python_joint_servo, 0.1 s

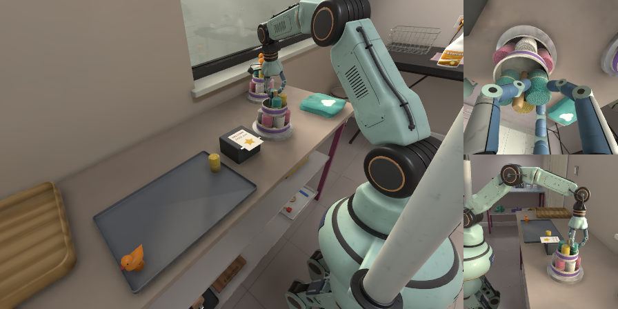R joints 24 39 64 -6 72 54, 551 -281 187, -5 -13 -99, 24 -96 12, 34, tips 0 -27 146, 18 10 146, -24 14 146. Torso joints 311. Base. Camera 9 504 595, 56 -52 -64, -71 -71 -5
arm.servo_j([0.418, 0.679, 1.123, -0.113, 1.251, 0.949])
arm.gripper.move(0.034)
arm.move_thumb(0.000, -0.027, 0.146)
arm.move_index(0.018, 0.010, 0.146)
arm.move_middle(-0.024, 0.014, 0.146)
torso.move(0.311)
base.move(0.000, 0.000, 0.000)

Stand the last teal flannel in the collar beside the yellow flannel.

arm.servo_j([0.418, 0.685, 1.139, -0.114, 1.228, 0.951])
arm.gripper.move(0.020)
arm.move_thumb(0.001, -0.021, 0.144)
arm.move_index(0.006, 0.005, 0.141)
arm.move_middle(-0.015, 0.010, 0.143)
